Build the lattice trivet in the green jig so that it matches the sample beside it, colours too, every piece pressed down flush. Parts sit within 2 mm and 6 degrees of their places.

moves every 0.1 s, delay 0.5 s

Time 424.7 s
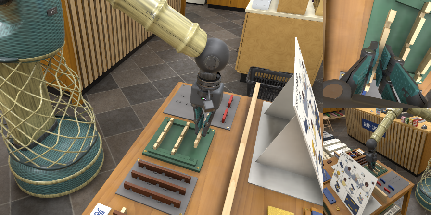C536 R530631405500600501408500539007e427515429

R495508490502500499500
R497507494
R498506497
R499505499499500500500
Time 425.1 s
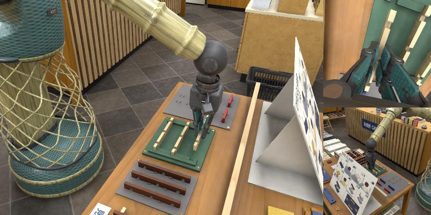C536 R529633401501600503408500539007e426517426

R500506500498500501500
R501504502497500501500
R501504502496500501500
hold
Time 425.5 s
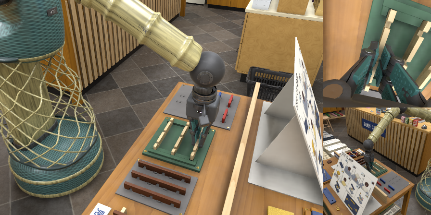C536 R527636398502600505408500539007e425520424

hold
hold
R500501500500500500510
hold
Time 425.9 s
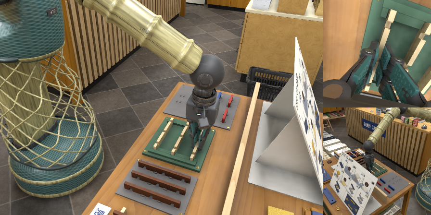C536 R527638398501600502408500539007e426520426

hold
hold
hold
hold
